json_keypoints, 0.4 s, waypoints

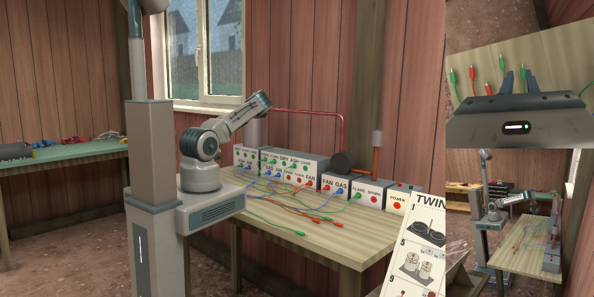R 499 423 54, 13 47 -87, 96 -28 -1, 26. Base. Camera -765 -890 522, 71 67 -19, 68 -73 -2
{"arm": {"points": [483.7, 366.2, 158.3, 477.2, 429.1, 53.7, 521.4, 416.2, 53.4]}, "base": [0.0, 0.0, 0.000]}

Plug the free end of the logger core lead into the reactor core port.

{"arm": {"points": [492.6, 365.2, 115.7, 484.7, 427.9, 11.1, 529.2, 416.1, 10.8]}, "base": [-0.1, 0.0, 0.000]}
